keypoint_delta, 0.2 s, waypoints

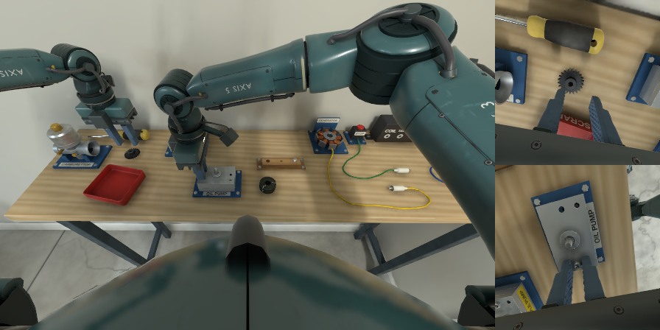R -114 379 298, 0 100 0, -3 0 -100, 14. L -341 374 404, 1 100 -1, 100 -1 -1, 34. Base. Head 0 50. Camera 1335, 0 77 64, 100 0 0

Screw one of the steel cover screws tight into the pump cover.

R500500501483500495516500502 L500500500 B500500500
